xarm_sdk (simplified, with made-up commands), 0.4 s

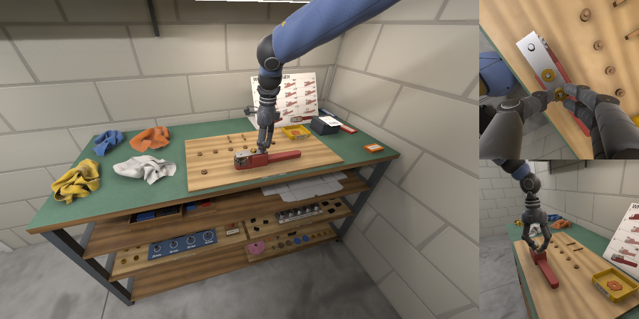R 763 -188 103, 1 0 -100, 90 -44 1, 15, tips 0 -19 177, 15 17 178, -15 18 178. Camera 142 -15 512, 79 -9 -60, -12 -99 0
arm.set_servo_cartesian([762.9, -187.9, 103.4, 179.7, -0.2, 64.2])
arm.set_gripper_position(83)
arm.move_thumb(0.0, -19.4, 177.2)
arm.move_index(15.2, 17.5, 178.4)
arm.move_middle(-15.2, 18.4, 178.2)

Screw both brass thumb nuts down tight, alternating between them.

arm.set_servo_cartesian([763.3, -187.2, 103.2, 179.8, -0.2, 53.1])
arm.set_gripper_position(0)
arm.move_thumb(0.0, -10.5, 173.8)
arm.move_index(15.2, 12.9, 176.5)
arm.move_middle(-15.2, 11.6, 176.0)
